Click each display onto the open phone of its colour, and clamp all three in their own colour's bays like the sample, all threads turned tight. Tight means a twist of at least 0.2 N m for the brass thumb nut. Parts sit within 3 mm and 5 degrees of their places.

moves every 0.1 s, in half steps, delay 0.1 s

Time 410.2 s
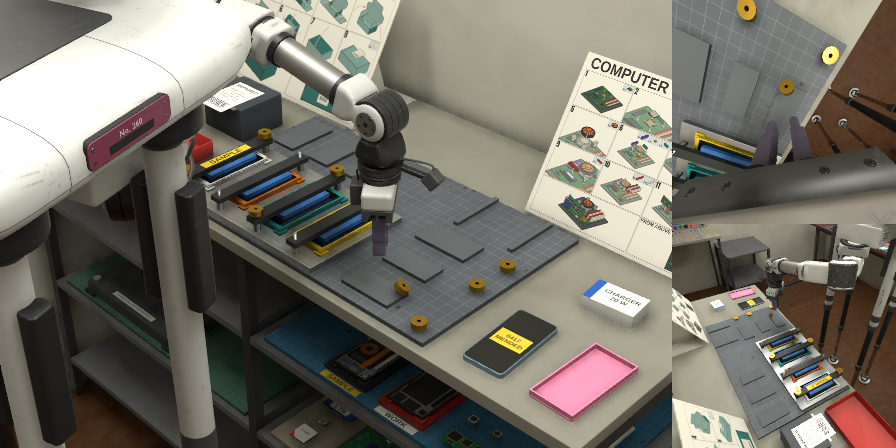C532 R505741619501600500488500401017e433663669

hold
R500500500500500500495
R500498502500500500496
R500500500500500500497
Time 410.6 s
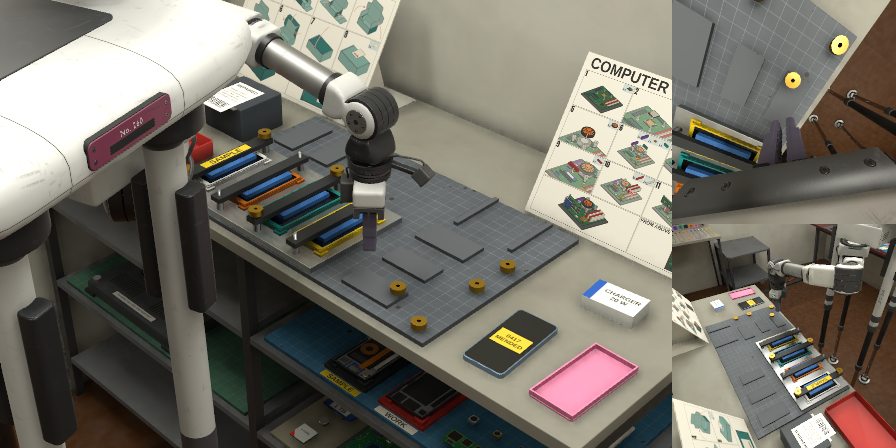C532 R503742620500600500492500400008e430664670

R508506494500494500530
R520518486500484500500
R532530479500474500500
R537536472502468500500
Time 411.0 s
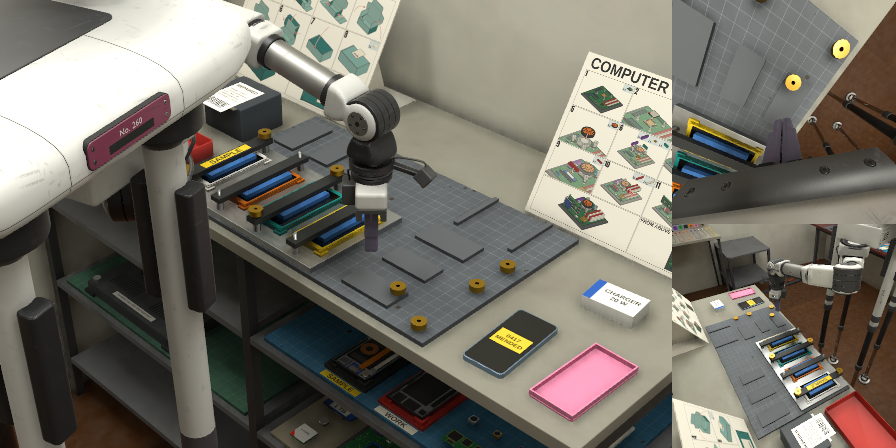C532 R504743619500600500497500400000e433664670

R537534474502468500500
R532528477500474500500
R524522483500480500500
R515514489500486498500
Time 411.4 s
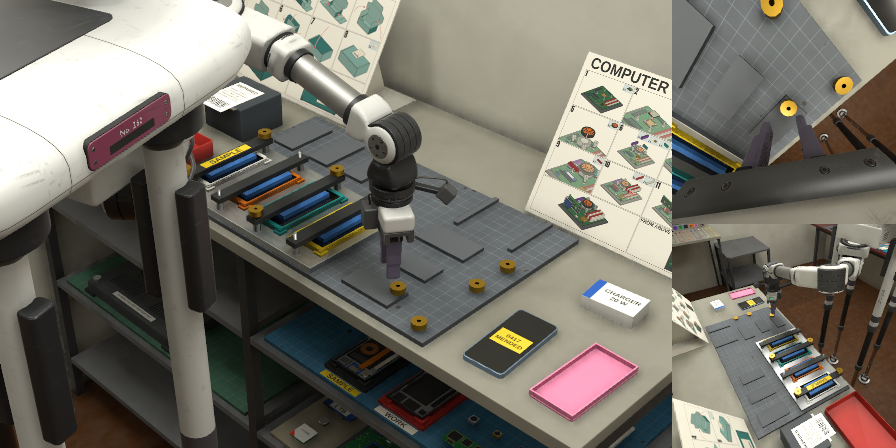C532 R512750614500600500519500402033e446667668

R508508494
R503504497500498500500
hold
hold
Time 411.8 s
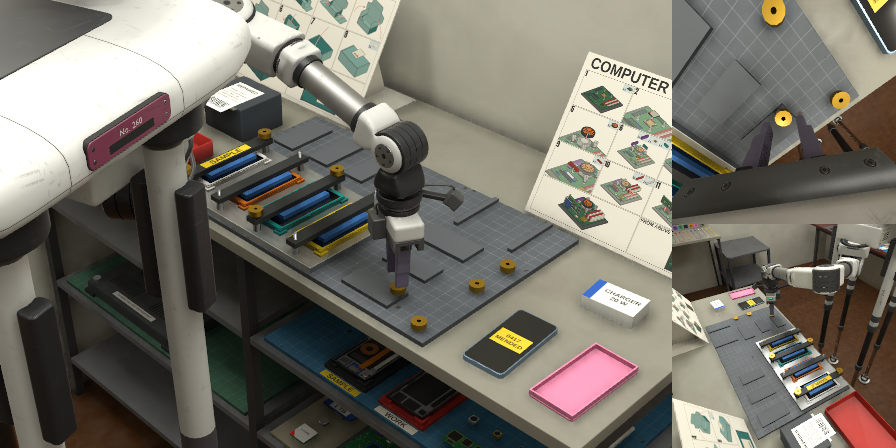C532 R514752613500600501524501403033e448668668

hold
R501510502500500498500
R501520502
R501522502
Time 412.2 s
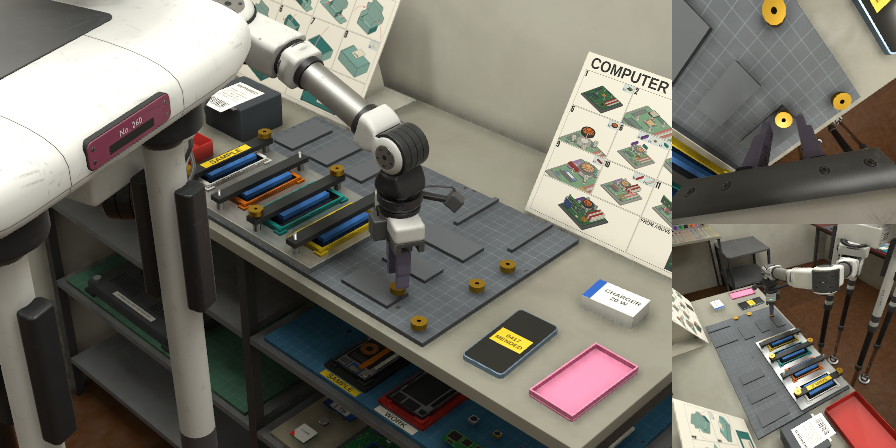C532 R514753613501600501524501403033e448668668

R500518500498502500500
R500514500
R500512500
R500508500
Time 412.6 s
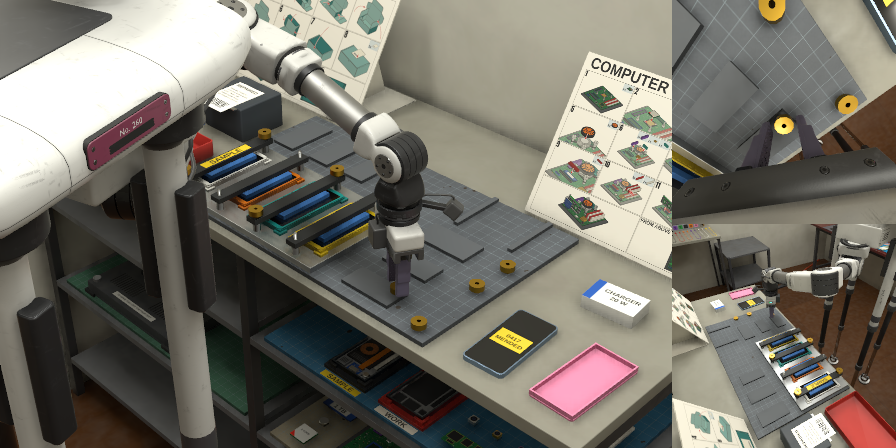C532 R514757613501600500523500403033e448671668

hold
hold
R500500500500498500493
hold
R500500500500500500500
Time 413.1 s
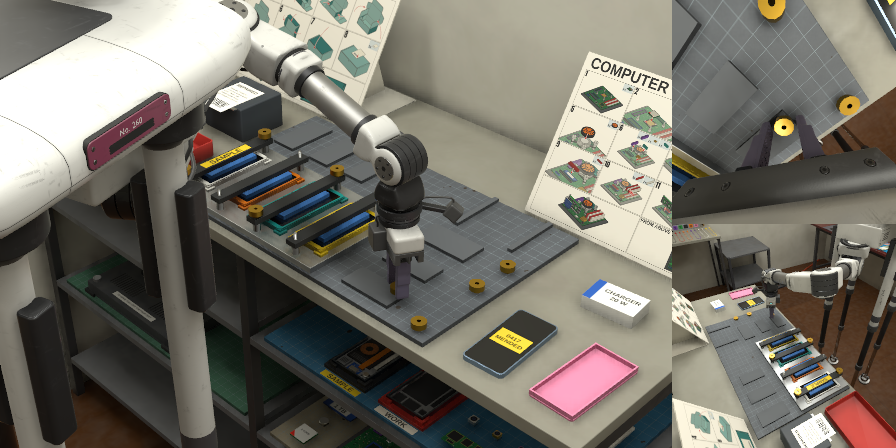C532 R514757613501600500524500403033e449671668

hold
R500500500500500500493
hold
hold
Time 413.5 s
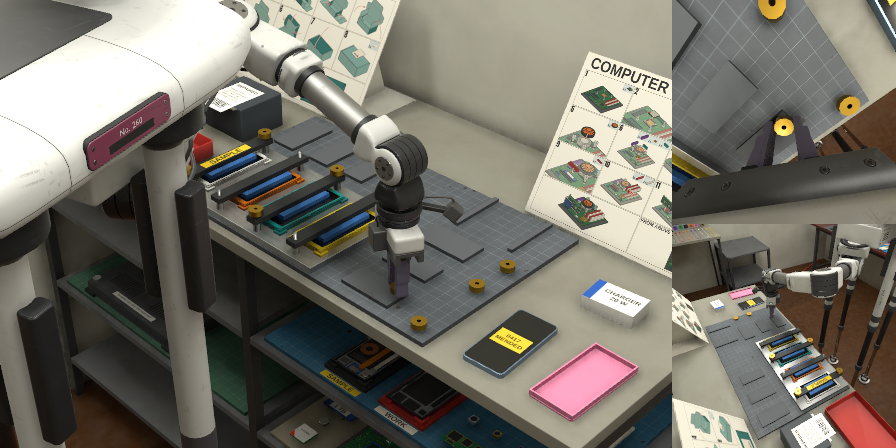C532 R514757613501600500524500403025e449671668

hold
R500486500500500500493
R500472502
R500448502
R495434505
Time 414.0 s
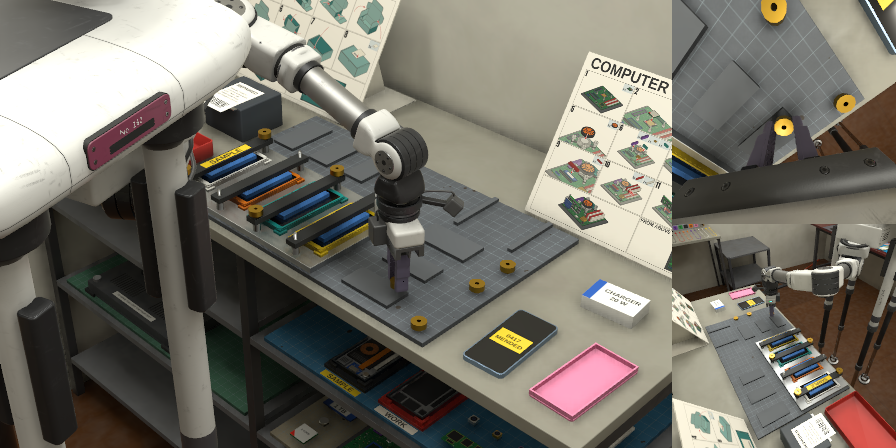C532 R514754613501600500524500403025e448669668

R471434520500496500500
R444448538500490500500
R424472554500486500500
R415490558500484500500
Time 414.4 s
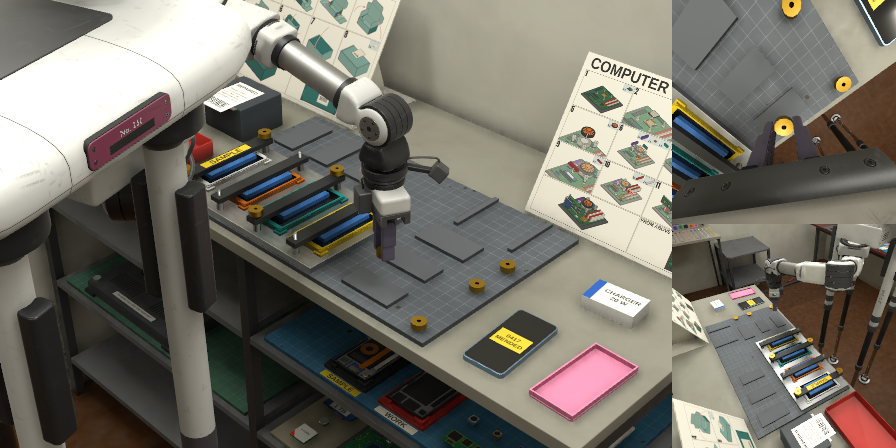C532 R507742618501600500528500404025e438662669

R412500562500484502500
R414500560500484502500
R419500557500486500500
R424500552502488500500e394504479
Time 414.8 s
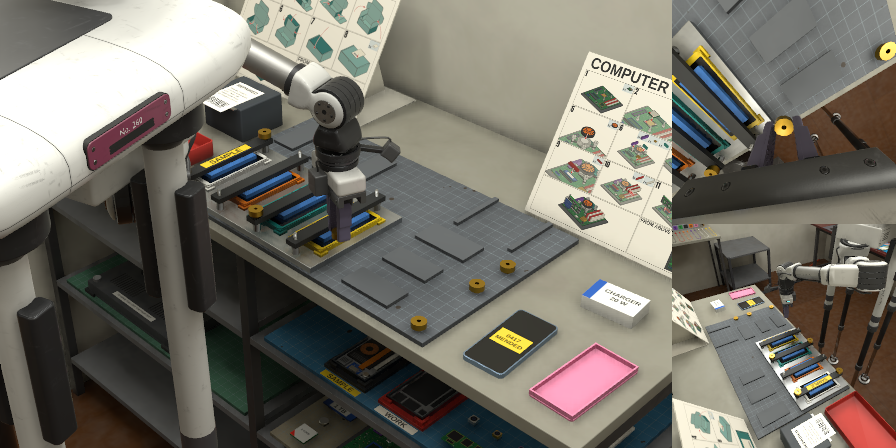C532 R487741632501600500540500408025e407660668

R434502546502488500500
R443504540500488502500
R456510531500490502500
R468516521500492500500
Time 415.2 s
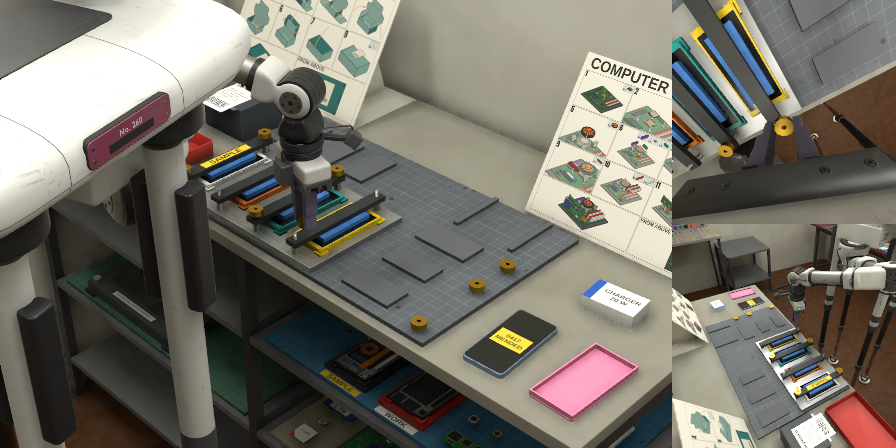C532 R476742639501600501546500411025e393661664

R483518512
R492516506500496500500
hold
hold
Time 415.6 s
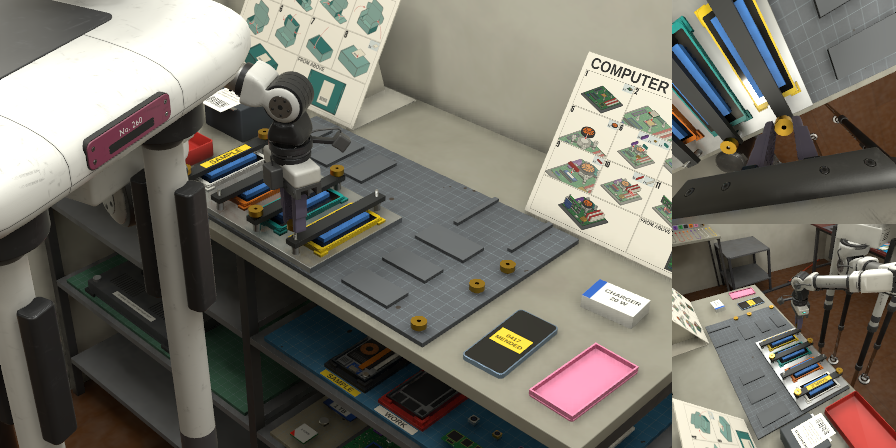C532 R472745642501600501549500413024e388663662

hold
R500502498
R500506498
R502510499500498500500
R502510500
